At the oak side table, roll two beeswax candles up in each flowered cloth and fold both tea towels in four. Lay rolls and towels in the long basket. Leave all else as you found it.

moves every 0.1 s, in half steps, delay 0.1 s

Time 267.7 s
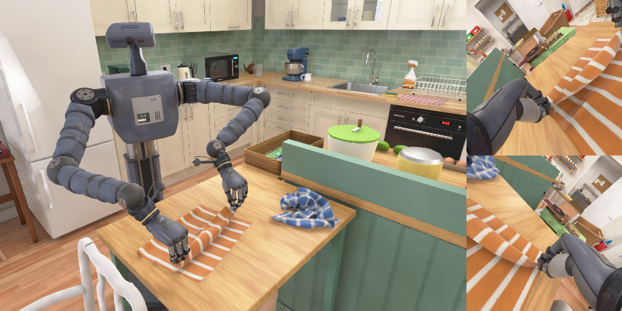C524 R460659431515599499590486459000t515540625i521551626m505550625r488547622l472549609e361613478 L498659495505599486437514576000t514460625i521448626m505448627r488453621l472451609e527580578

hold
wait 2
R506502497 L506502497501498501500
R512506492501500501500 L512506492e499494496
R519510491501500504500 L519512488504500502500
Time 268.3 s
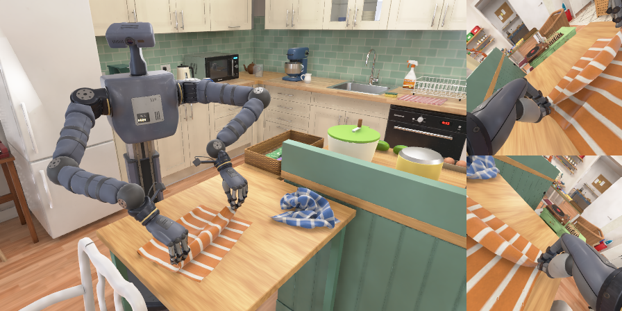C524 R460659430514599499590486459000t515540625i521551626m505550625r488547622l472549609e363613478 L499659495505599486436514576000t514460625i521448626m505448627r488453621l472451609e526579577

R523514489501500504500 L523516487506500503500
R524516488503500506500 L526518487505500506500
R524514485 L526516487504500504500
R524516488501502504500 L524516488504500504500
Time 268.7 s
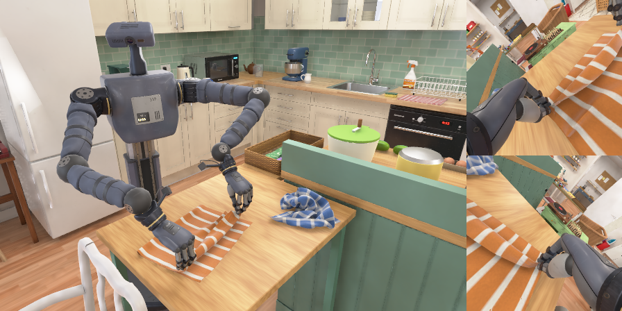C524 R465663427511599501591491459000t515540625i521551626m505550625r488547622l472549609e373611479 L504663492502599490436509576000t514459625i521448626m505448627r488453621l472451609e526580576

R523516487503504506500 L523516487504500504500
R520516486503504506500 L522516488503500503500
R517516492501504504500 L519514491503500503500
R513512493 L514512492
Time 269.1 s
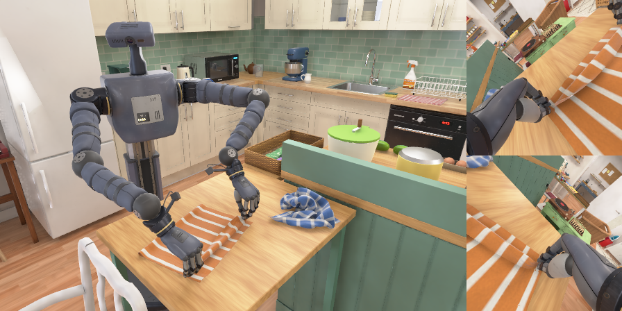C524 R470667424507600503590495457000t515540625i521552626m505550625r488547622l472549609e384609482 L508667489499600493436505577000t514459625i521448626m505448627r488453621l472451609e525581575

R509508495500502503500 L510508493503500500500
hold
hold
R499500499
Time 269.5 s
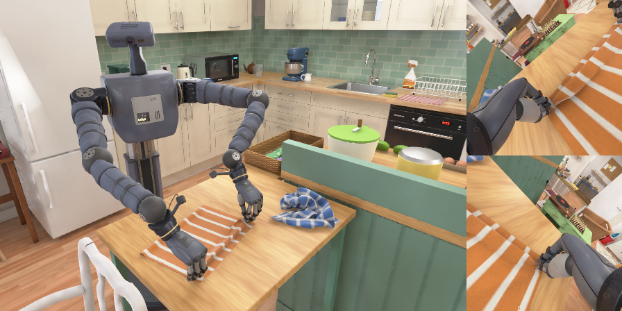C524 R471668424506600503590496456000t515540625i521552626m505550625r488547622l472549609e388607483 L510668488498600494436503577000t514459625i521448626m505448627r488453621l472451609e525582574

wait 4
Rt504530486 Lt504471486
Rt503521491i499490496m499499498r499506501l499505501 Lt503481491i499512495m499504496r499495501l499495501
Rt501499498i500509501m499512500r499513501l498514502 Lt501502498i500494500m499490498r499483502l498486502
Rt500482500i500519500m499521501r499522500l500525500 Lt501519500i499481499m499481499r499479501l500476501
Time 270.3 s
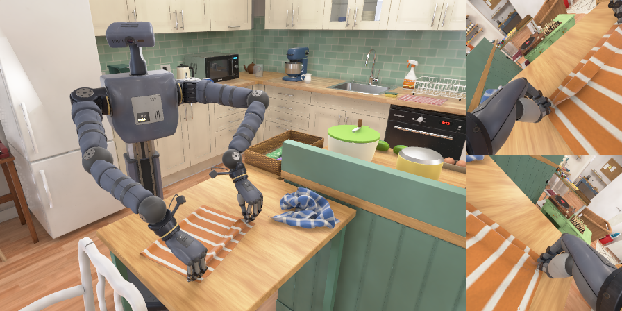C524 R471668424506600503590496456000t515540625i521552626m505551625r487548622l472550609e388607483 L510668488498600494436503577000t515459624i522447626m505447627r488452621l472450609e525582574

Rt501477500i500519500m500518500r500523500l501517500 Lt501523500i499480499m500484499r500478500
Ri500516499m500513500r501514499l501509499 Li499483499m500486500r501488499
Rt500492500i500507499r501506499l501506499 Lt500508500i500493500m500494500r501494499l501494499
Ri500502499 Lm500497500
